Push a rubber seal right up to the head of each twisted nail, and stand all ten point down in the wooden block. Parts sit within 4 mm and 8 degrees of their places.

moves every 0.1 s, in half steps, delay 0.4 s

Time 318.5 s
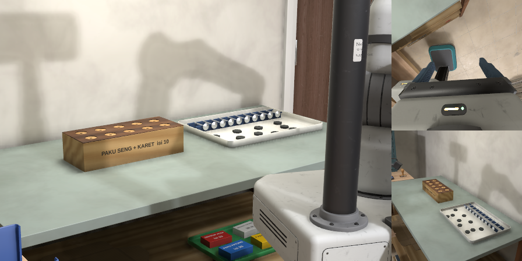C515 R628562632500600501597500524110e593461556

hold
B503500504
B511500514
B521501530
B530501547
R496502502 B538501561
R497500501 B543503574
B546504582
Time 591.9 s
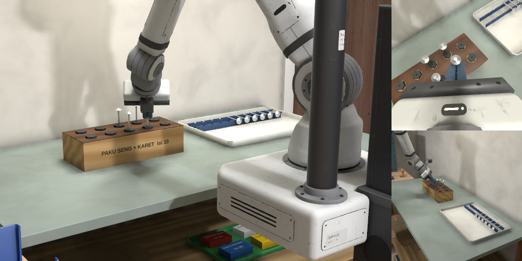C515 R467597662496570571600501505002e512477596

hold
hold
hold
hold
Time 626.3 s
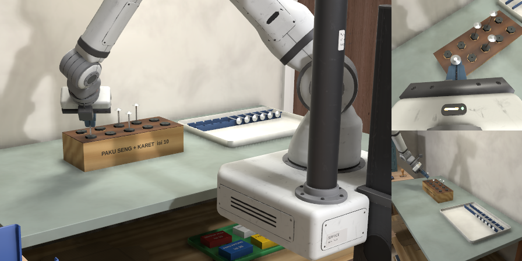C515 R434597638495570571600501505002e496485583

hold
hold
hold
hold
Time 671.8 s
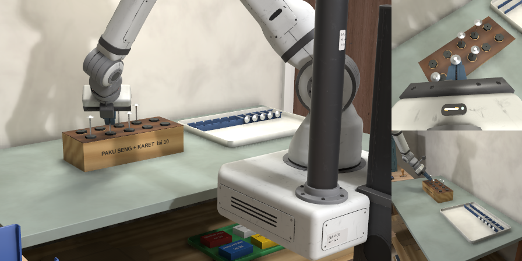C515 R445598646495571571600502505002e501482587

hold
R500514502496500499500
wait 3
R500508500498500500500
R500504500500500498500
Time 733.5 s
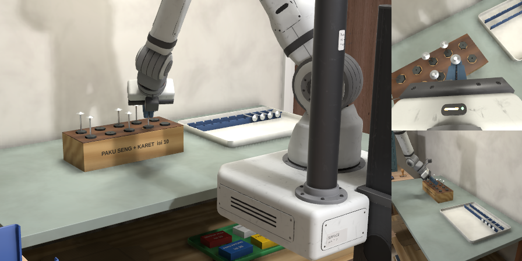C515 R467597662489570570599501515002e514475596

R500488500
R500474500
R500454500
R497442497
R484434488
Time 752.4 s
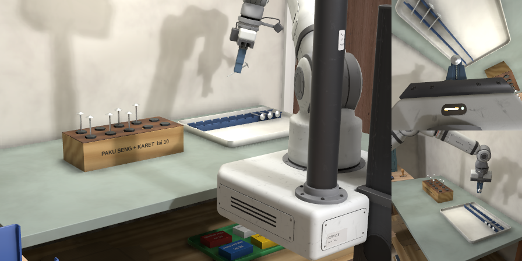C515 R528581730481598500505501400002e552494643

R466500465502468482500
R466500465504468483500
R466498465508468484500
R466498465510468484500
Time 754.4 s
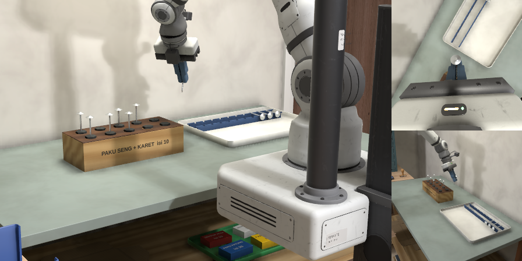C515 R488581694514587548596501471002e528474608

R457496466518468501500
R458502469519468499500
R460512471517470498500
R472540479511480499500
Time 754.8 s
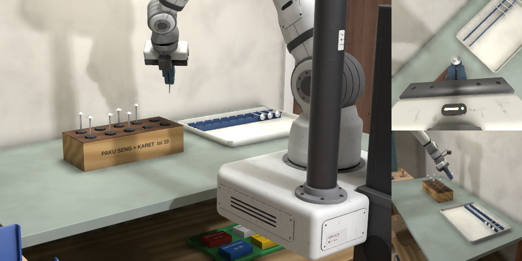C515 R479580687502579561600502495002e527471602

R486566488
R495564497
R498546500
R500522498
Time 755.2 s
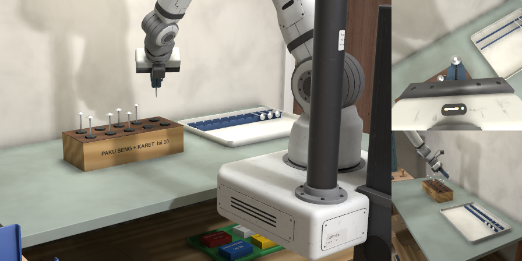C515 R471584681490571569599500515002e524472600

hold
hold
hold
R501500502
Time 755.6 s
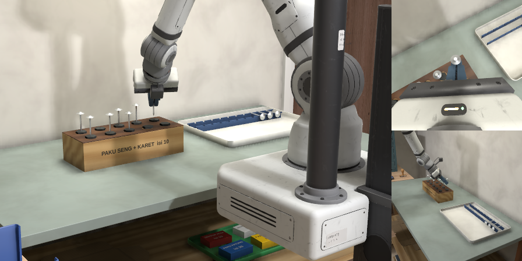C515 R470594680489571569599500515002e518477604

R503502505
R501508502
R500512500
R500514500
R500512502
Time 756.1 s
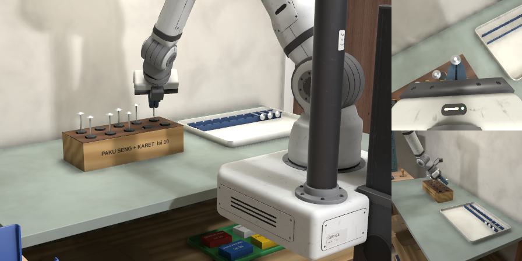C515 R471595681489571569599500515002e518477605

R500512502
R500514502498500501500
R500514502
hold
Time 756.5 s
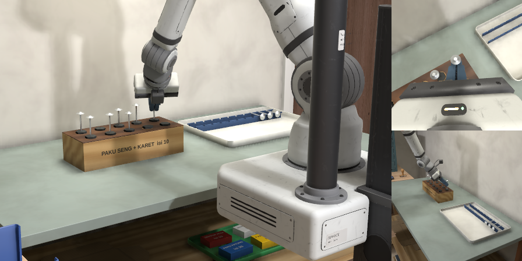C515 R471597681489571569599500515002e516478606

hold
hold
hold
hold
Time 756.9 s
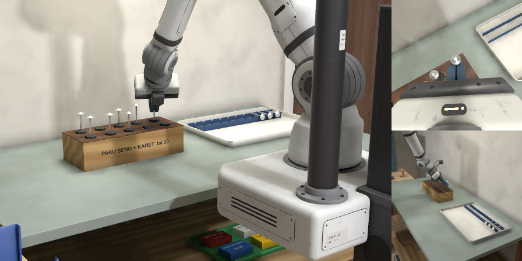C515 R471597681489571570599501515002e516479606

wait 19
R500506502499500498500
R502500500500500498513
R502498500
hold
hold
R500498498
R502488490
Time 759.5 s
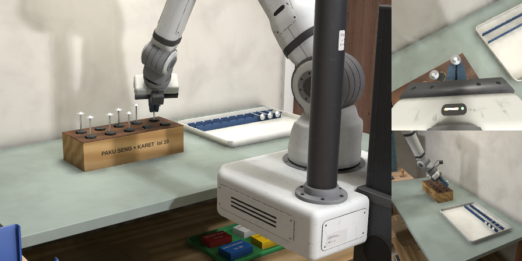C515 R471598681489571570599500515008e516478606

R503478480500500500485
R505468470
R506466468496500499500
R506470477484500498500
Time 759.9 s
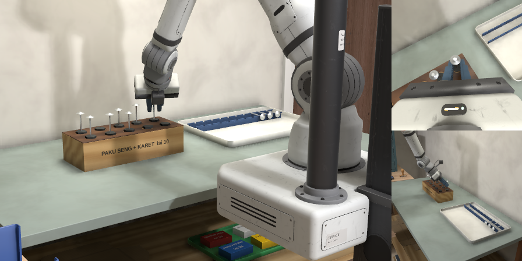C515 R471597681489571570599500515015e517478605

R505478487472500495500
R501482494468502494500
R499484498468500494500
R498484501466500496500
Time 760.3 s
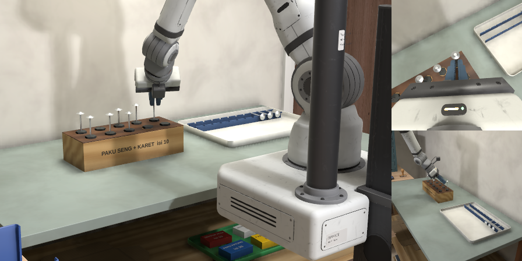C515 R472590675490573568599500515000e522472599

R498488508466500496500
R497496512464500495500
R497500514465500493500
R497502514465500493500
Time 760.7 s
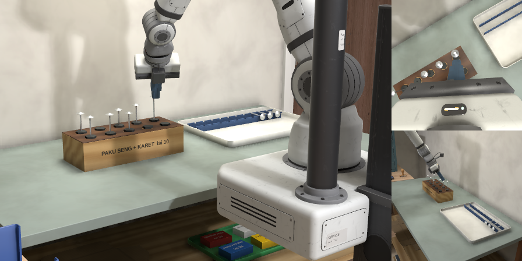C515 R472586674493586550599499515000e526471600

R497504514464498495500
R495506513466498496500
R495504513468500496500
R498502510478500497500
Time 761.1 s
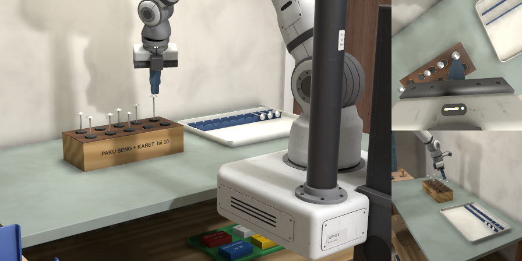C515 R472585677497596526599499515000e525475607

hold
hold
hold
hold
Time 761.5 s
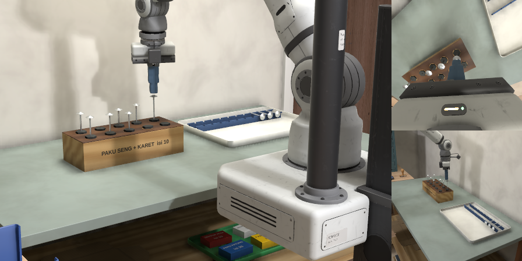C515 R470586680500600502599500516000e522481616

hold
R500504500
R501508502
R501516502
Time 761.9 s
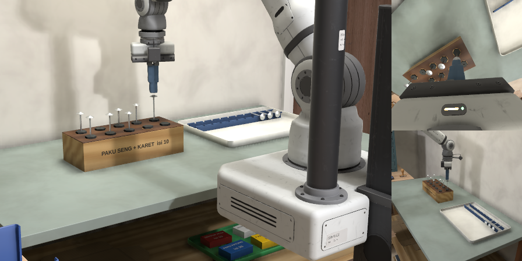C515 R471586680500600500599500516000e522481617

R500522502
R500524500
R500534500
R500538500
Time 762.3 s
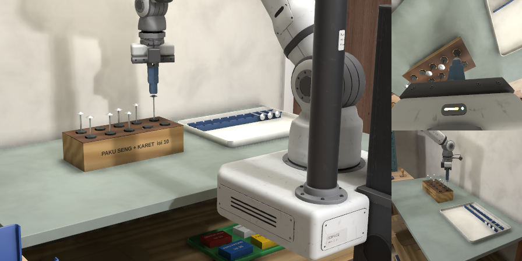C515 R471587680500600500599500516000e521482617

R500542500
R500544500
R500546498
R500546498
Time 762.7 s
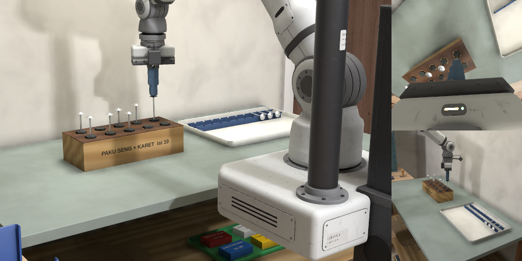C515 R470588680499600501599500516000e521482618

R500548498
R500550500
R500552500
R500554500
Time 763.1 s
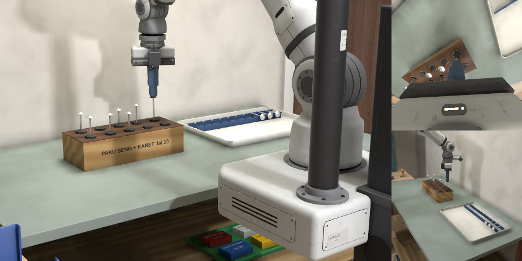C515 R470588680499600502599501516000e521483618

R500556500
R500556498
R500558498
R500558500
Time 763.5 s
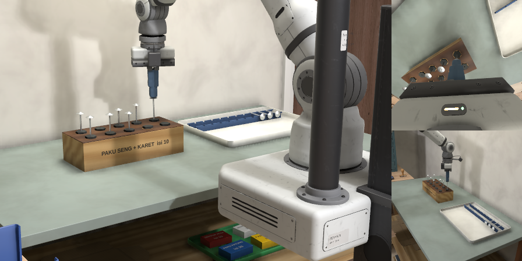C515 R470589680499600502599501516000e521483618

hold
hold
hold
hold
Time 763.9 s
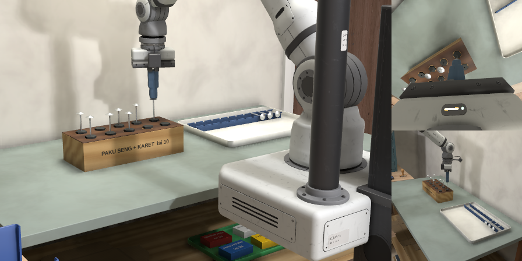C515 R470590680499600502599501516000e520483618

hold
hold
hold
hold
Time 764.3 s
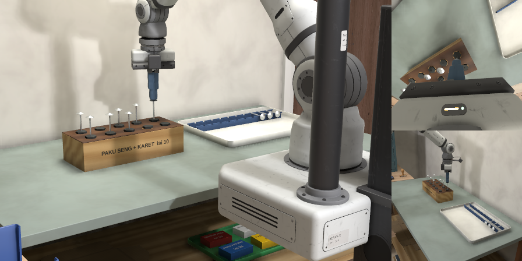C515 R470590680499600502599500516000e520484619

R500528500
R500510500496502499500
R503488503494512499500
R507468506494522500518
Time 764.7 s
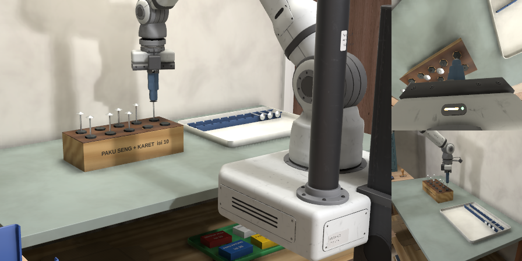C515 R470591680499600502599500516000e520484619

R519466513491530502500
R530478520489534501500
R534492527490536500500
R536498530490536500500
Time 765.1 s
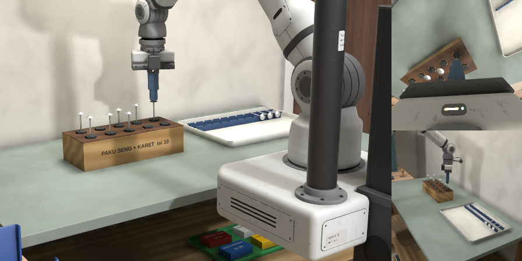C515 R471589681500600498600500510000e521483619

R536500530491536502500
R538500530491536502500
R536500530491536504500
R536500530491534504500
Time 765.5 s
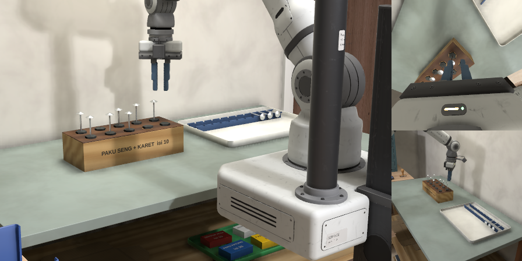C515 R477585685498600491599500485018e525484623

R535500532490534506500
R535500532490536506500
R536500530491536504500
R535500532493536504500
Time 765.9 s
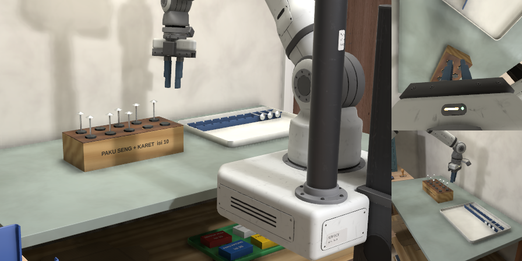C515 R485585692493599485591500458018e530486628

R533502531494536507500
R533502531494536509500
R535502532494536509500
R535504534494536509500
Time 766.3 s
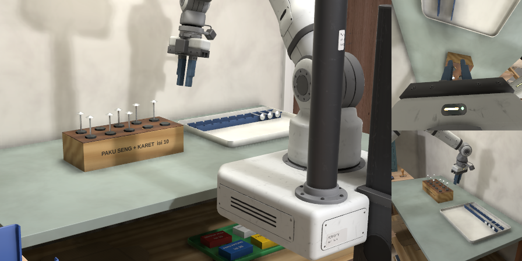C515 R493585699484597481577500436018e536488633

R533504533496534509500
R533506533496534507500
R533508533496536509500
R535510534498536510500
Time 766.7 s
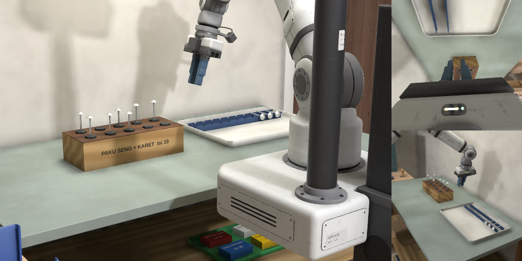C515 R500585706473595482557500418018e542489637

R535510534498536510500
R533510533498536510500
R532512535500536510500
R534514535500536510500
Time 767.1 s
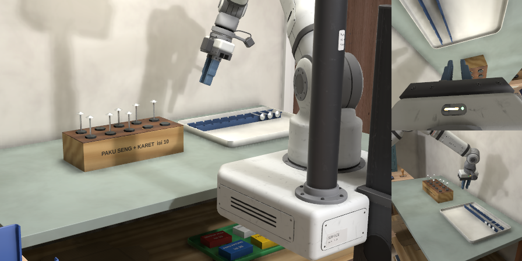C515 R507587713463592487533500406018e548491639

R535514534500534510500
R535514534501534511500
R534514535502536509500
R534512535504536509500
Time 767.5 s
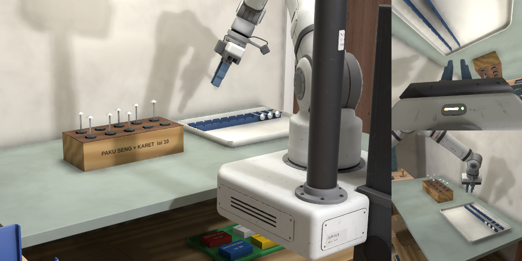C515 R515589721454589498506500400018e554492642

R534512535504536509500
R536512536504536509500
R536514536504536509500
R536514536504536509500
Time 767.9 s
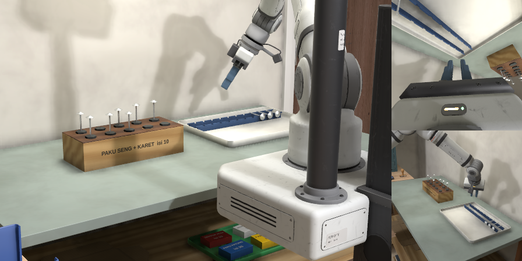C515 R522592728448585511480500402018e558493643

R536512536506536510500
R536512536506536508500
R538512536506536508500
R538514536509536506500
